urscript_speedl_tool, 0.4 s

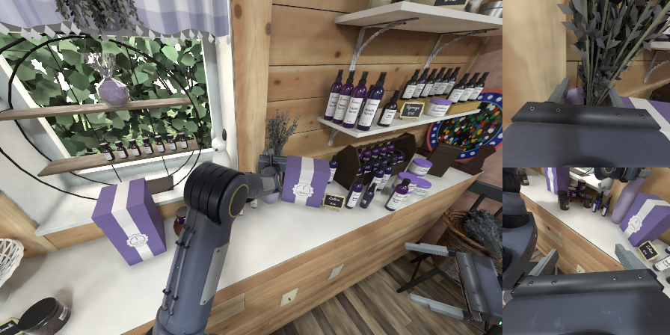R 393 427 200, -75 43 51, 44 -25 86, 110. L 102 355 678, 15 -8 98, 99 0 -15, 63. Camera 647, 0 55 84, 100 0 0

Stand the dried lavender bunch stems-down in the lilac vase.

speedl(in_tool([0.000, 0.000, 0.000, 0.00, 0.00, 0.00]), a=5) # right
rq_move(0) # right
speedl(in_tool([0.013, -0.001, -0.082, 0.00, 0.00, 0.00]), a=5) # left
rq_move(110) # left
